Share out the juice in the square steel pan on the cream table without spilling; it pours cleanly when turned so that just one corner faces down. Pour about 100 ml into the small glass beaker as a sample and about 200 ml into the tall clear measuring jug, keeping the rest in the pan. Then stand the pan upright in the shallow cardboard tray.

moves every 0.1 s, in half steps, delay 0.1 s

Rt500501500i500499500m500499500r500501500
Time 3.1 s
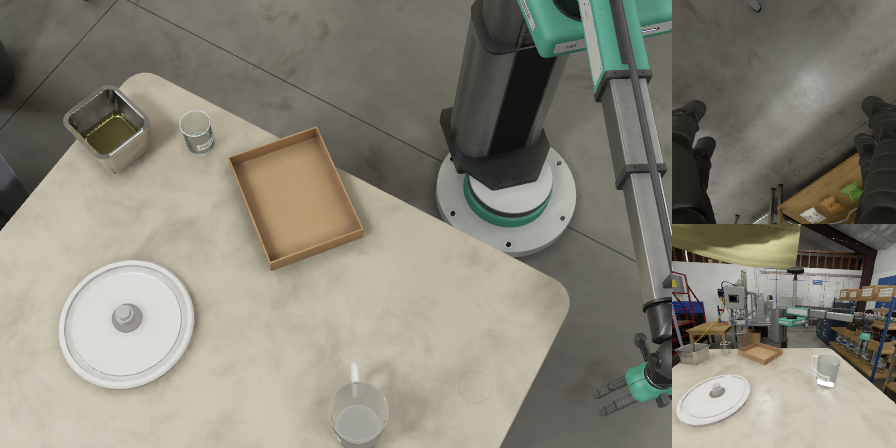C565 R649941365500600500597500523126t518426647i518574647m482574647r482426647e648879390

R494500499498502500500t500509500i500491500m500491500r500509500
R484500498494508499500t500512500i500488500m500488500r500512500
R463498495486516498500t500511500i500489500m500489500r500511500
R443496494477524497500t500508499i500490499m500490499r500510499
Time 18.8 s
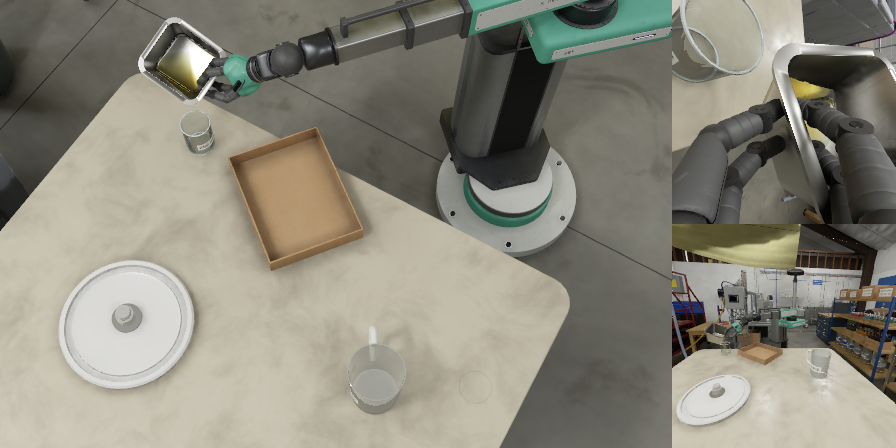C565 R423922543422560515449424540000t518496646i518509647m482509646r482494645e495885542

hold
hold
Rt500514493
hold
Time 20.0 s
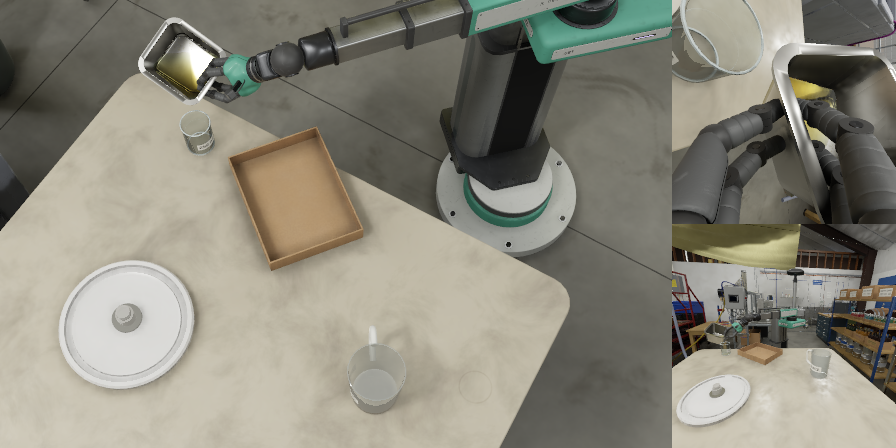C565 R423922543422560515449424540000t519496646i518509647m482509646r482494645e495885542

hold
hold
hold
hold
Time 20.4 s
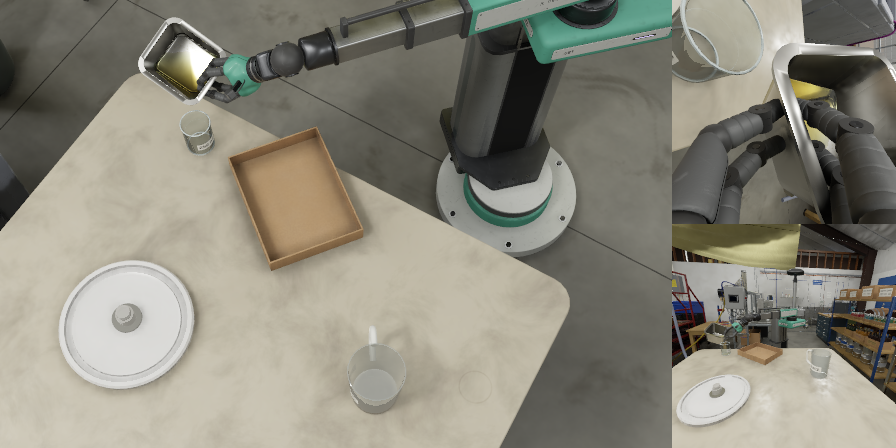C565 R423922543422560515449424540000t519496646i518509647m482509646r482494645e495885542

hold
hold
Ri500467478m500474484
hold
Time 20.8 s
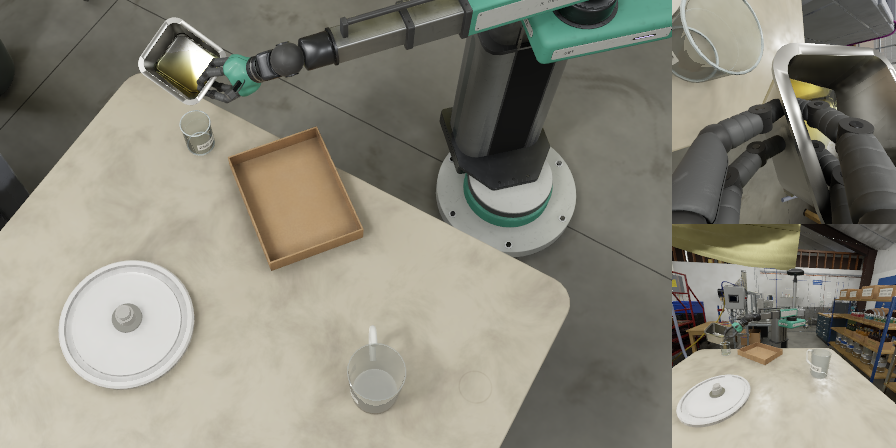C565 R423922543422560515449424540000t519496646i518509647m482509646r482494645e495885542

hold
hold
hold
hold
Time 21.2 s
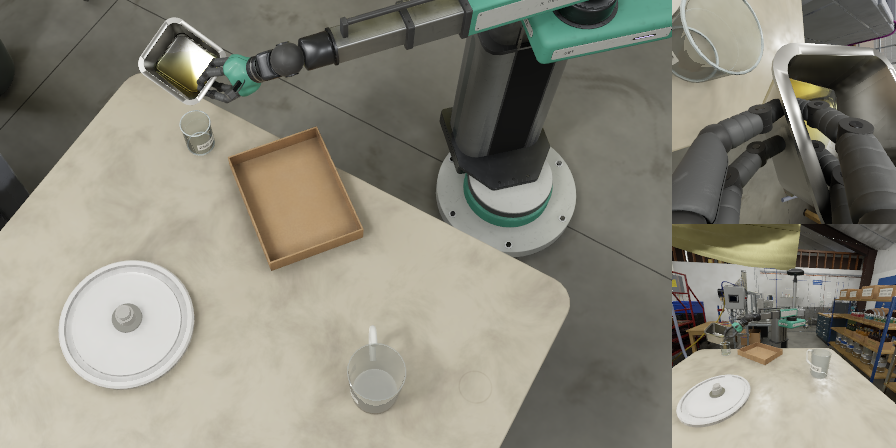C565 R423922543422560515449424540000t519496646i518509647m482509646r482494645e495885542

hold
hold
hold
hold
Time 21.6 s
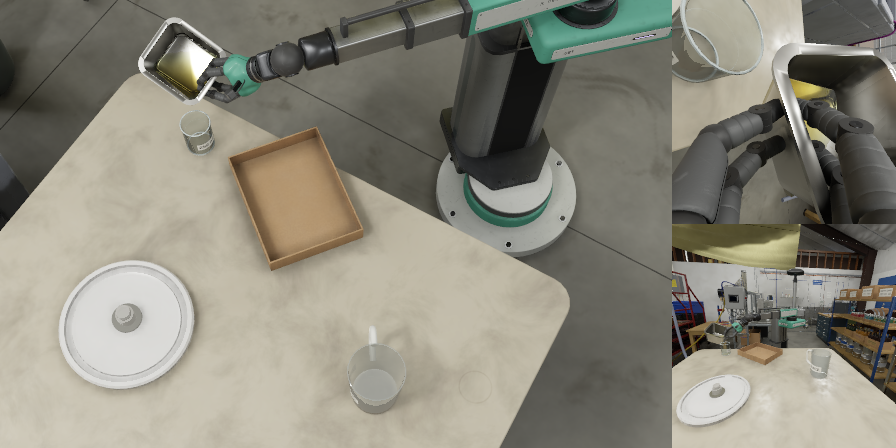C565 R423922543422560515449424540000t519496646i518509647m482509646r482494645e495885542

hold
hold
hold
hold
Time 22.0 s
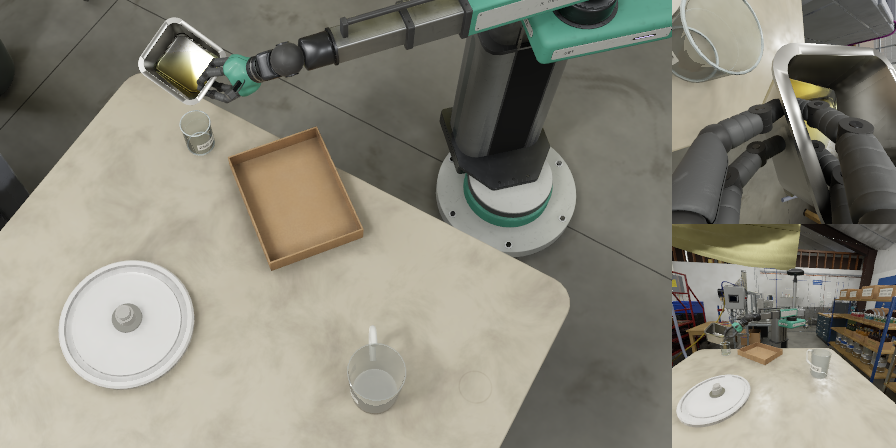C565 R423922543422560515449424540000t519496646i518509647m482509646r482494645e495885542

hold
R502494498504500501500t500513493i500467477
R503492494506500503500
R503490490508500503500
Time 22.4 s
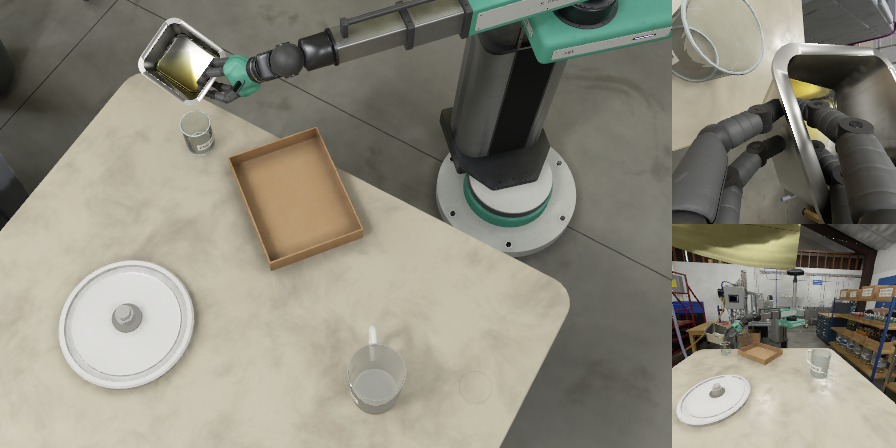C565 R423922542421560516449423539000t519495646i518509647m482509646r482494645e495885540

R502488488513500504500
R504486485515500504500
R504486483515500504500
R504486485515502504500
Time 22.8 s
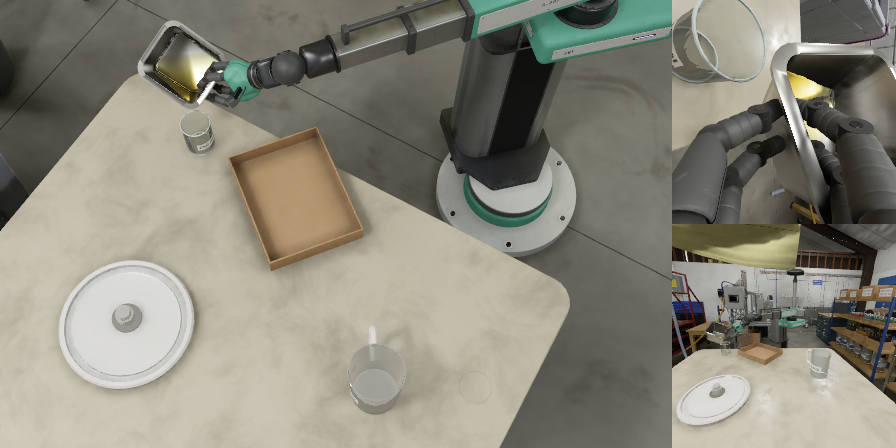C565 R423920539421557521450419532000t519495646i518509647m482509646r482494645e495885535

R502488488513502504500
R503488492510500503500
R502490498510500503500
R502488500512500502500
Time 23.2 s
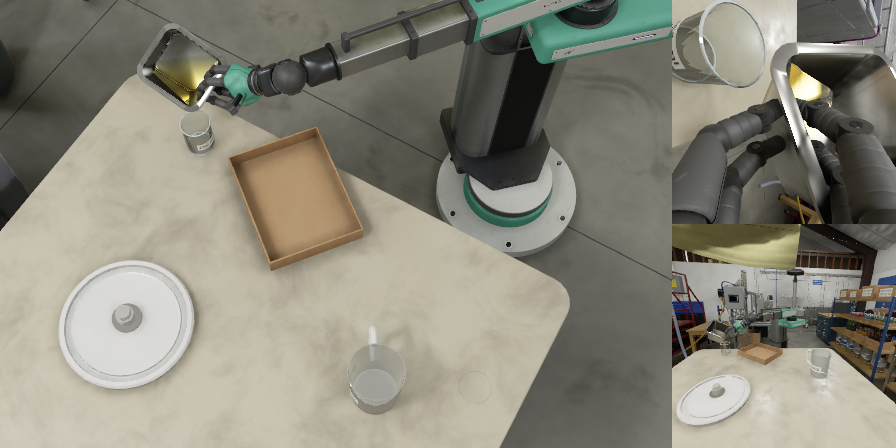C565 R424919538420555526451417526000t519495646i518509646m482509646r482494645e496885531

R502486498515500504500
R502484498517500504500
R502484500517500504500
R500488500510500503500t500519489i500471483
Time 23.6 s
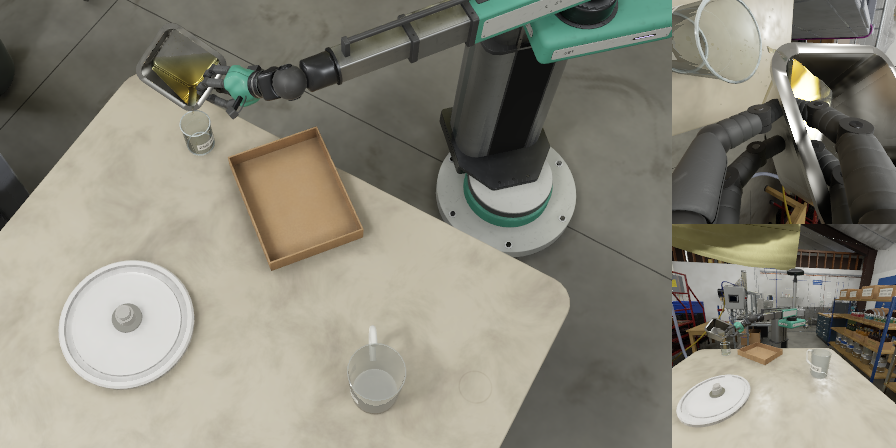C565 R424917538420551532452414517000t519495646i518509646m482509646r482494645e496885528

R502490500506500503500
R502492500
hold
R500494500502500502500
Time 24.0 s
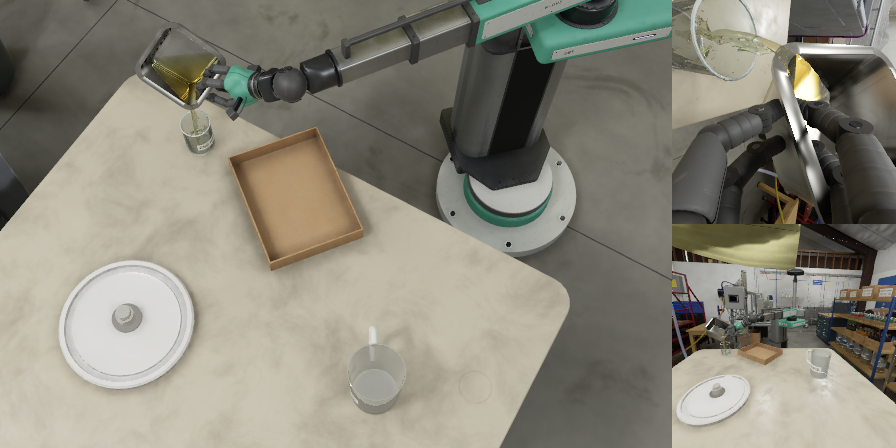C565 R424916537420550533452413515000t519496645i518509647m482509646r482494645e496885527

R502494500504500501500
R502494500
hold
R500494500502500502500
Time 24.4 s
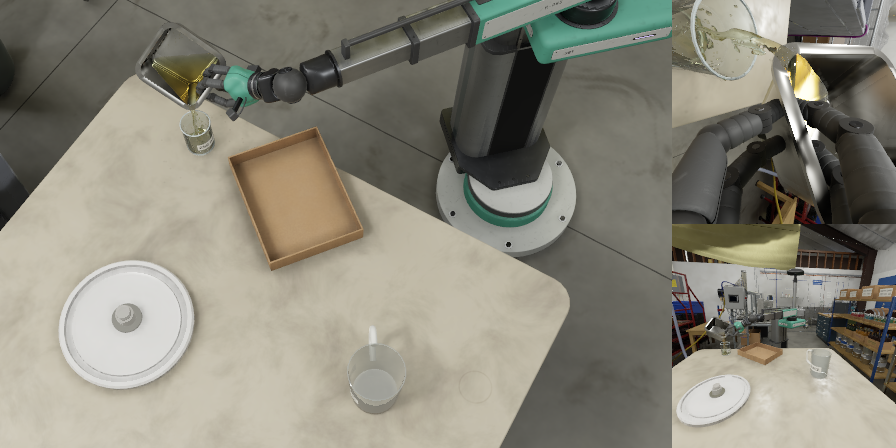C565 R423916537420550533452413514000t519496645i518509647m482509646r482494645e496885527

hold
R502494500504500501500
hold
R502492500
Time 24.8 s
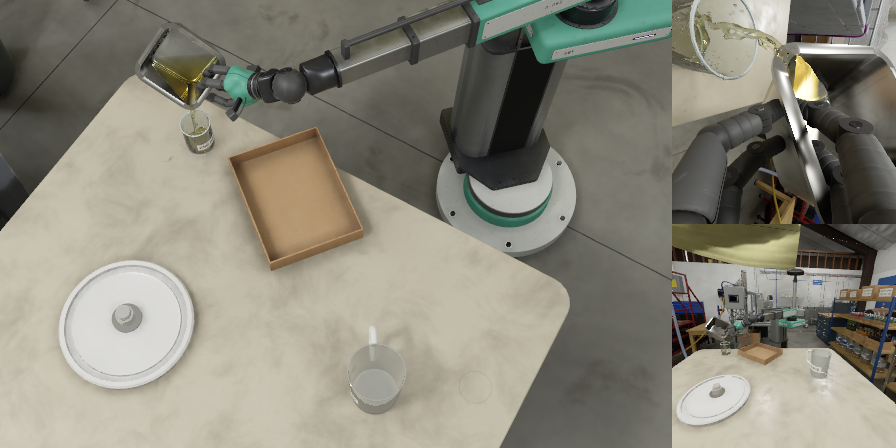C565 R423916537420549534452413513000t519496645i518509647m482509646r482494645e496885527

hold
R502494500502500502500
R502494500504500501500
R500492500
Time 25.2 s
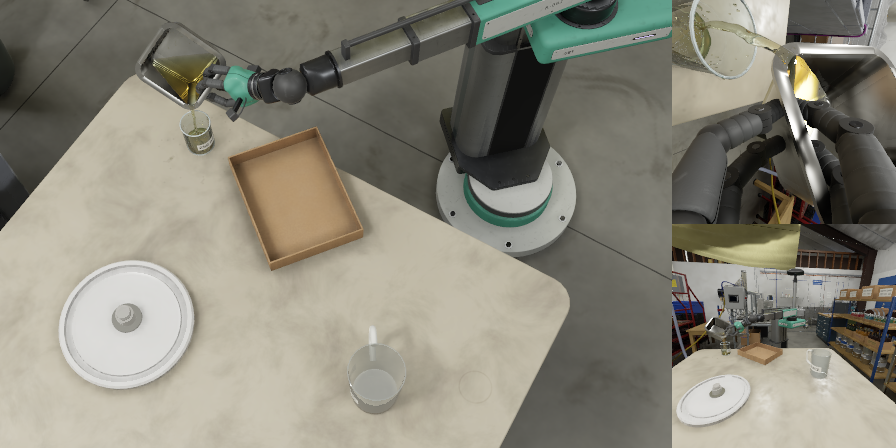C565 R424915537420549535452413512000t519496645i518509647m482509646r482494645e496885526

hold
R502494500502500502500
R502494500
hold
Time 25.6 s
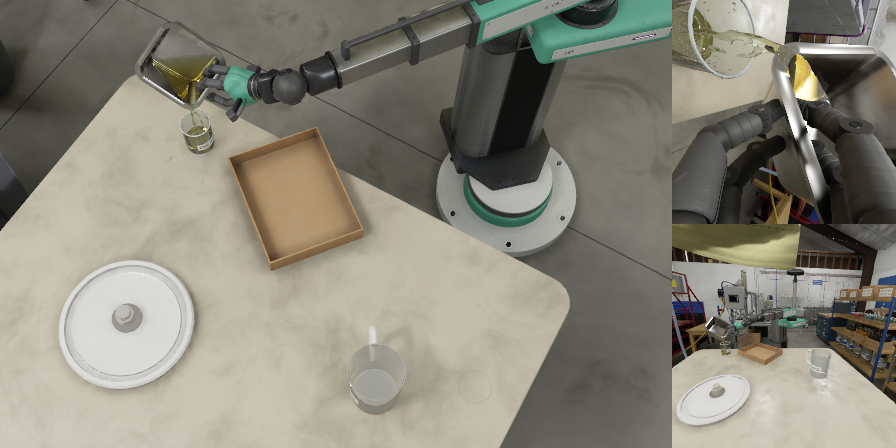C565 R424915537420548535452413511000t519496645i518509647m482509646r482494645e496885526

R500498500498500502500
R500502502492500501500
R502506502488500500500
R502510502484500500500
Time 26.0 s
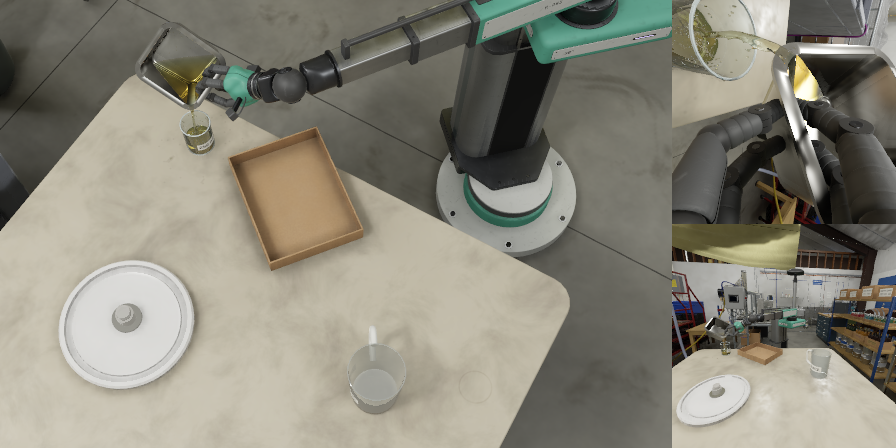C565 R423917538420551532452414516000t519496645i518509647m482509646r482494645e496885528

R500510502480500501500
R501510508480500501500
R502508512482500498500
R501504508490498499500
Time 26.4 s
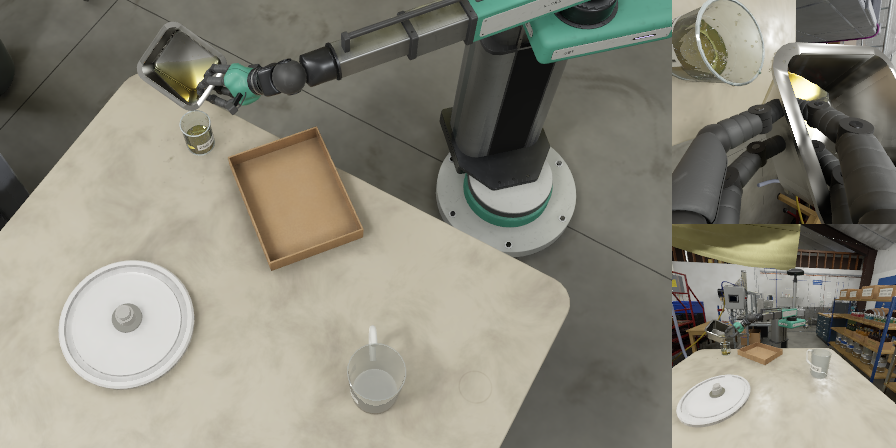C565 R423920539421556524451418530000t519496645i518509647m482509646r482494645e495885533

hold
hold
hold
hold
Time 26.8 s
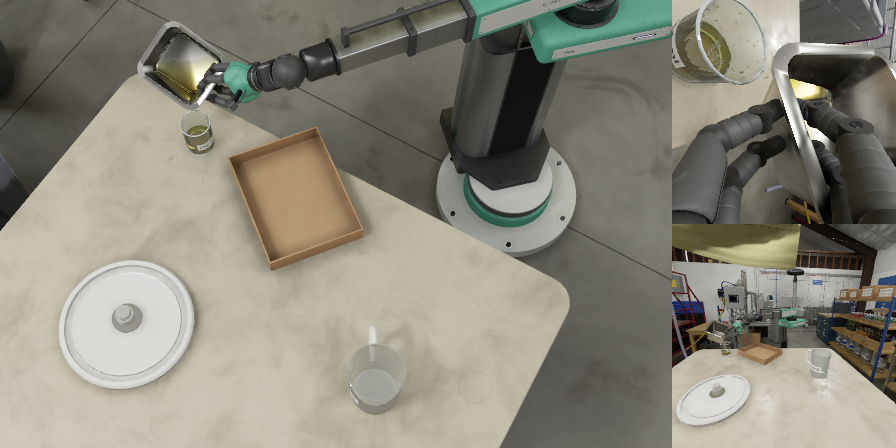C565 R423920539421557522450419531000t519496645i518509647m482509646r482494645e495885534

hold
hold
hold
hold
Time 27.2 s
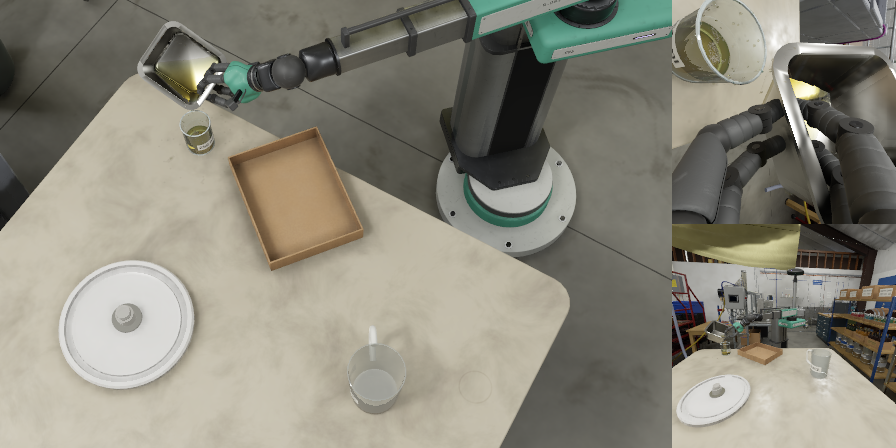C565 R423920539421557522450419531000t519496645i518509647m482509646r482494645e495885534

hold
hold
hold
hold
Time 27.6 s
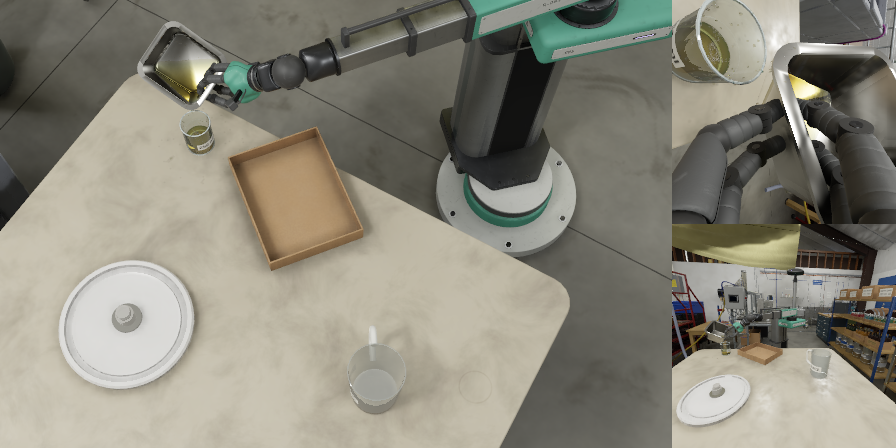C565 R423920539421557522450419531000t519496645i518509647m482509646r482494645e495885534

hold
hold
hold
hold
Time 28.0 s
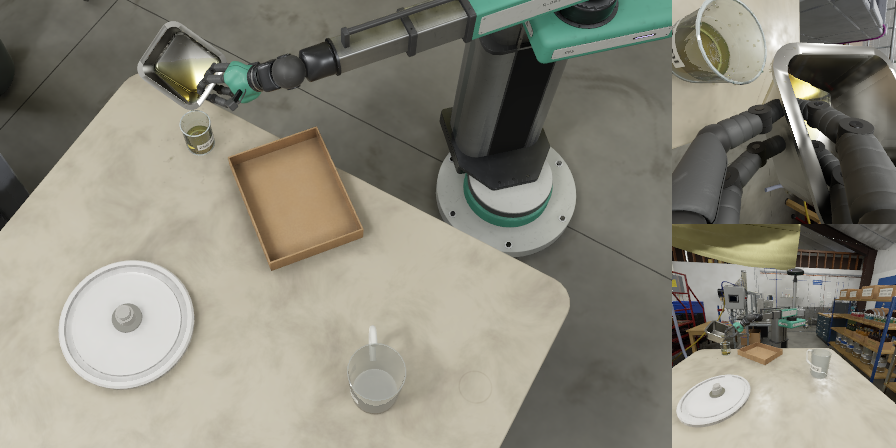C565 R423920539421557522450419531000t519496645i518509647m482509646r482494645e495885534

hold
hold
hold
hold
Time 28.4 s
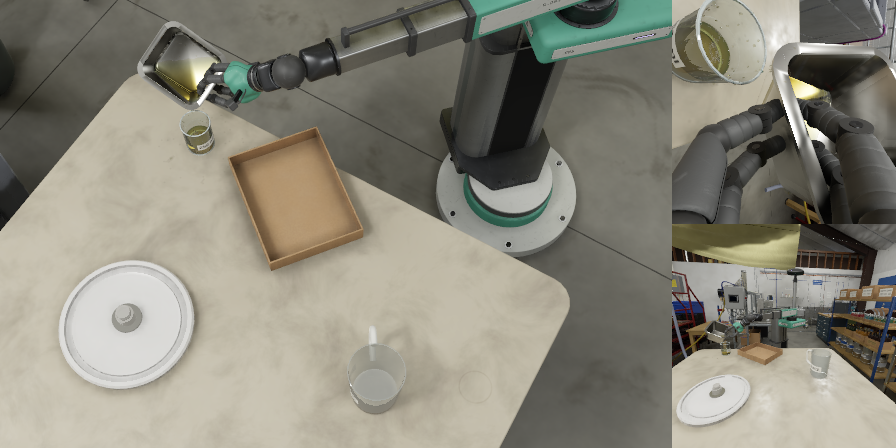C565 R423920539421557522450419531000t519496645i518509647m482509646r482494645e495885534

hold
hold
hold
hold
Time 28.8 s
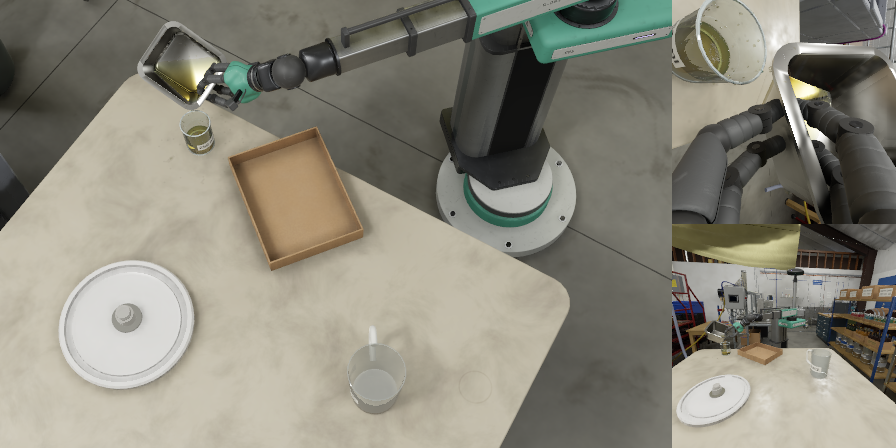C565 R423920539421557522450419531000t519496645i518509647m482509646r482494645e495885534

hold
hold
hold
hold
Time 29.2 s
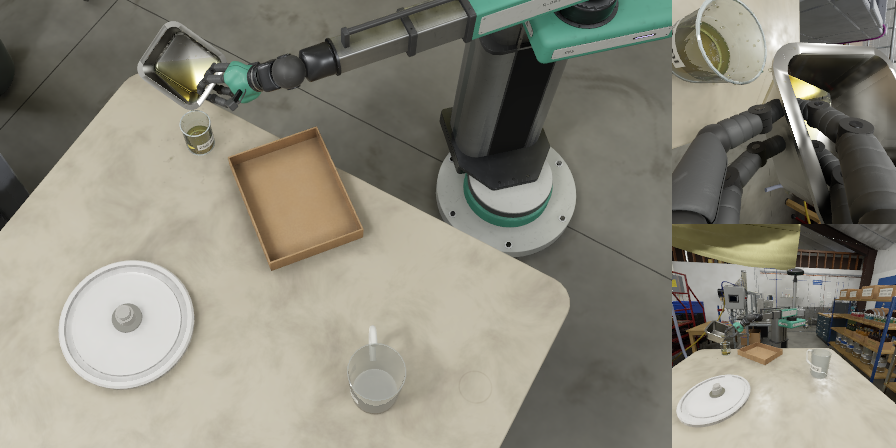C565 R423920539421557522450419531000t519496645i518509647m482509646r482494645e495885534

hold
hold
hold
R500492500
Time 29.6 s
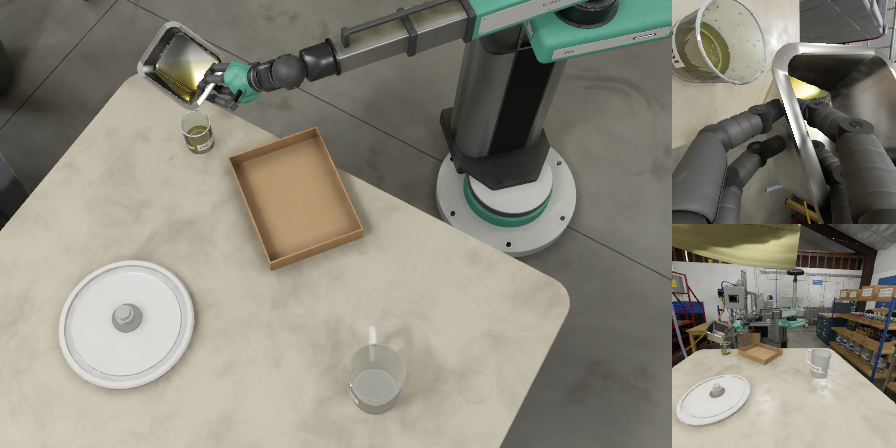C565 R423920539421557522450419531000t519496645i518509647m482509646r482494645e495885534

R500480500e502484500
R502464500e502468500
R502450502e504458499
R502446500e506456499
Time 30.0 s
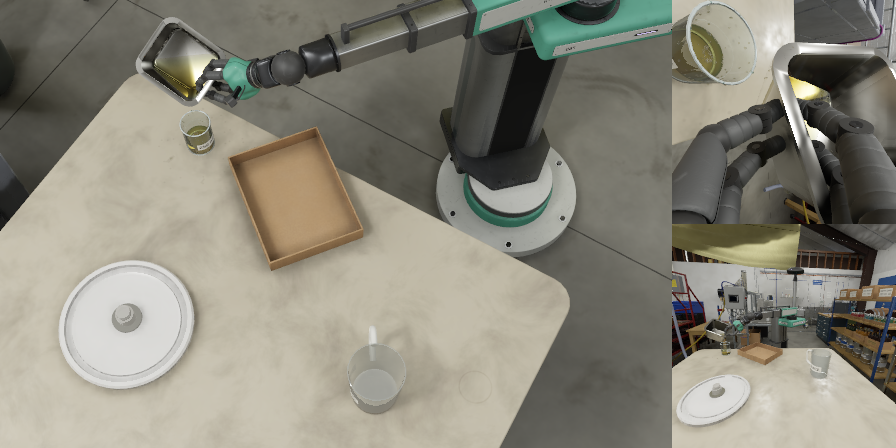C565 R423914539421557522451419530000t519496645i518509647m482509646r482494645e495879534

R502448500e504456499
R502458500e500460500
R500476500e498476500
hold
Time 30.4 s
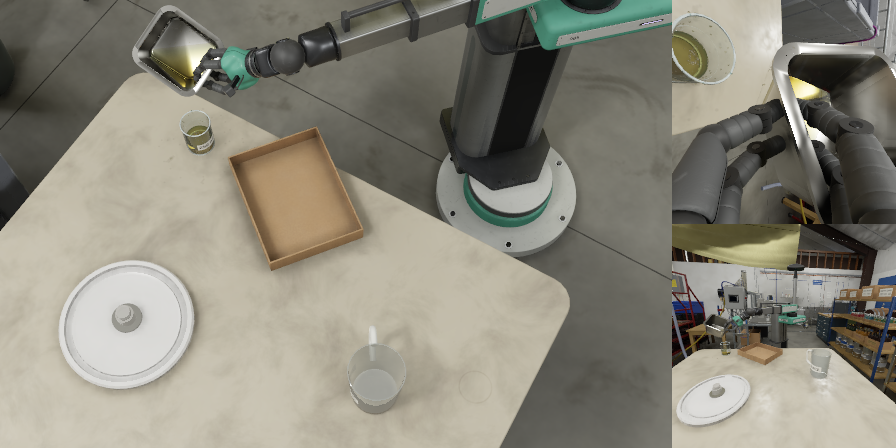C565 R423906539421557522450419531000t519496645i518509647m482509646r482494645e495871534

hold
R502496502
hold
hold
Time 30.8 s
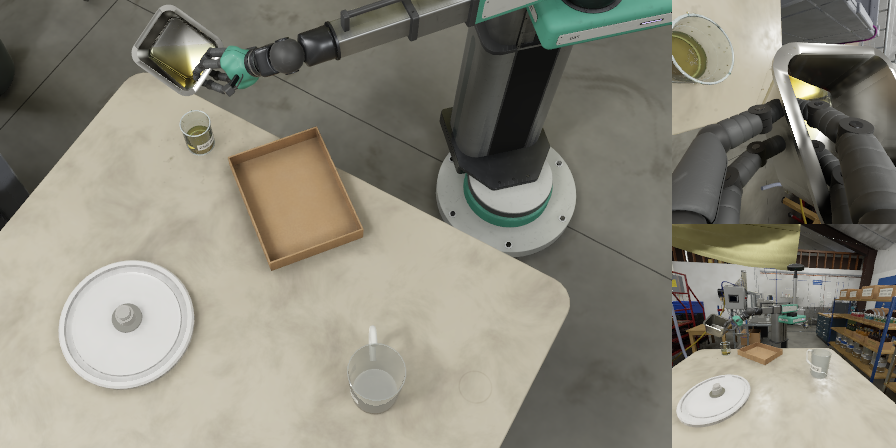C565 R423906539421557522450419531000t519496645i518509647m482509646r482494645e495871535

hold
hold
R509496493500500502500
R518496483500498502500
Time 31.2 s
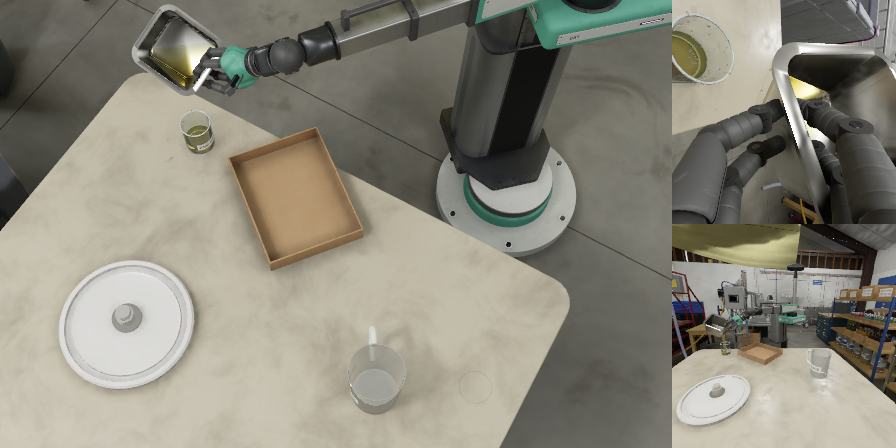C565 R424906538421557522450419531000t519496645i518509647m482509646r482494645e496871534

R527496476502496502500
R534496469500494502500
R547496457498492502500
R559498443498492502500
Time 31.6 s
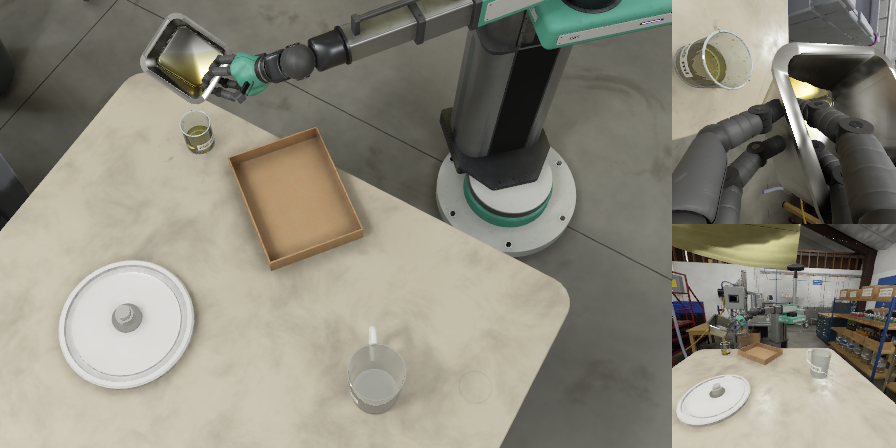C565 R431906531420557518449419530000t519496645i518509647m482509646r482494645e504871530

R567500432496490501500
R571502426494488499500
R570502424494488499500
R570502422492486499500
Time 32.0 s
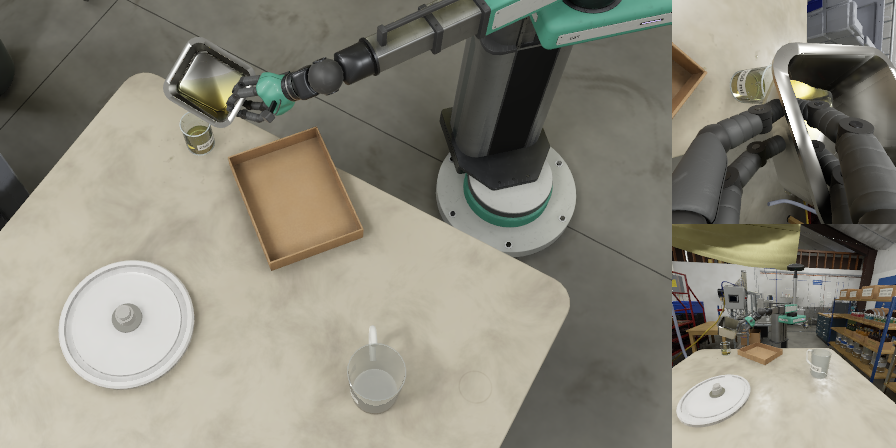C565 R447907515419559508446421529000t519496645i518509647m482509646r482494645e518871522

R568502420490486499500
R567502418490488497500
R565502416492488497500
R563502417494486499500
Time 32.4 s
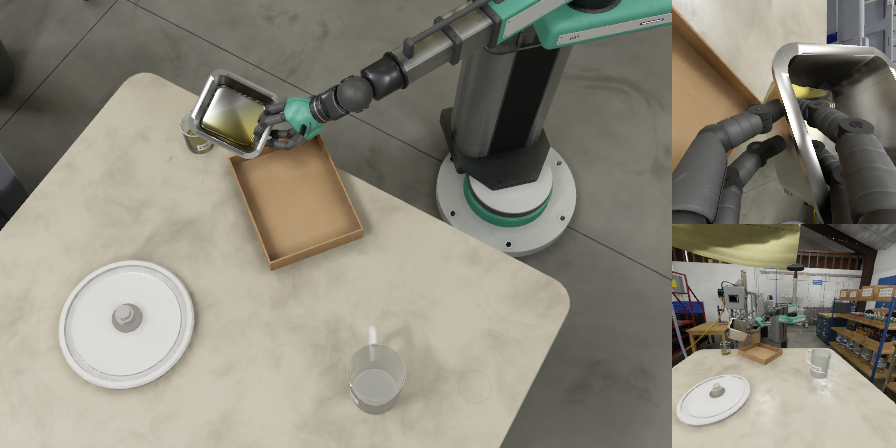C565 R461909496421561496441425530000t519496645i518509647m482509646r482494645e531871513

R561500415494486499500
R559498413494488499500
R556498411498488500500
R556496409500486502500
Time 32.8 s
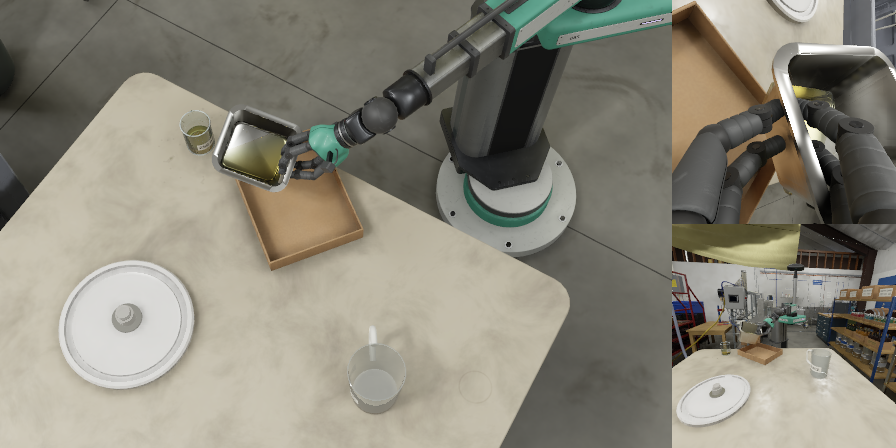C565 R475909476423562486437427527000t519496645i518509647m482509646r482494645e541871501

R554496410502486502500
R552496408505486503500
R548494407506486503500
R548494407507488505500
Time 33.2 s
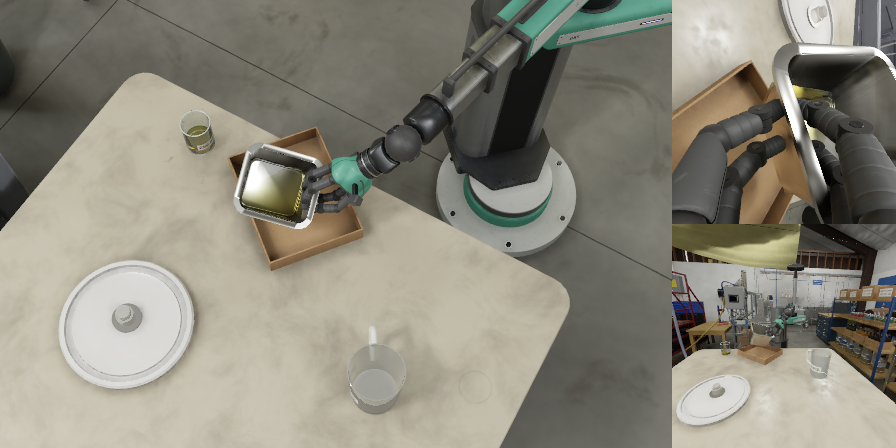C565 R486909455424562479435426519000t519496645i518509647m482509646r482494645e549871486

R545492405507488507500
R545492403509486509500
R541490403511486509500
R539490402509488509500
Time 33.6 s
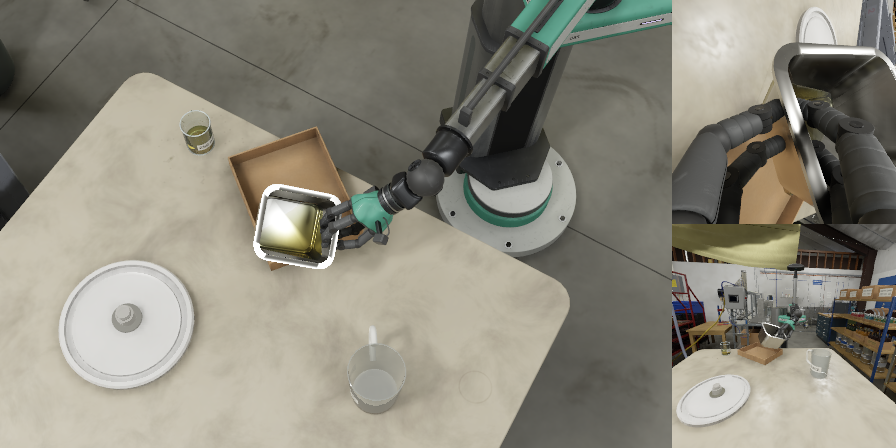C565 R496908433423560476437422507000t519496645i518509647m482509646r482494645e557871468

R537490400509488509500
R535492402507486507500
R532492407505486507500
R527492416505488507500
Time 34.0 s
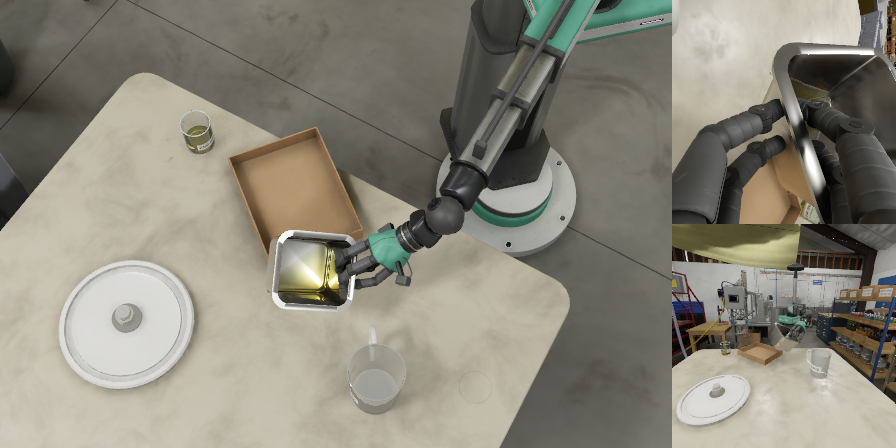C565 R503907411424558472440420497000t519496645i518509647m482509646r482494645e563871450

R522494424505490505500
R518494437503492504500
R514494454501494504500
R510494466
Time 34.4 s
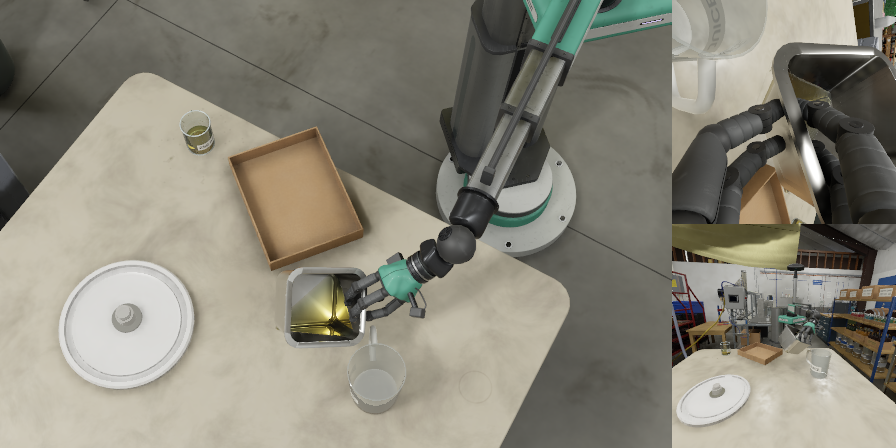C565 R507906396424557468442419492000t519496645i518509647m482509646r482494645e565871438

R507496475500496502500
R505496481
R505494491
R502494498498500502500
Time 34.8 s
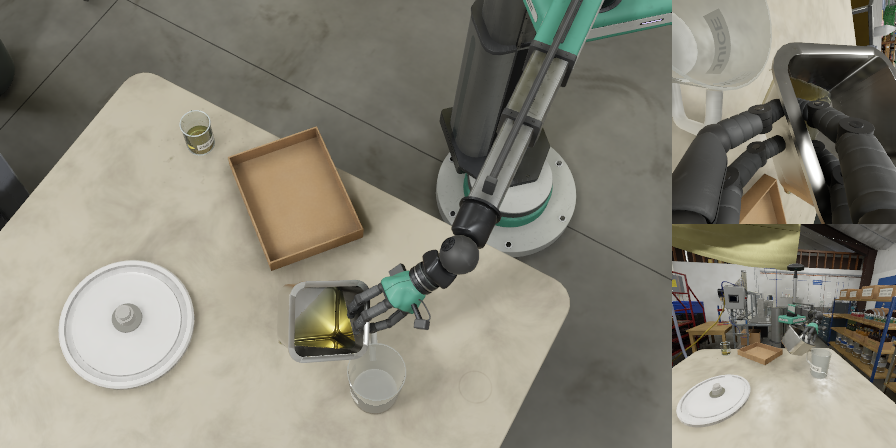C565 R508906392425557467442419491000t519496645i518509647m482509646r482494645e566871435

hold
hold
hold
hold
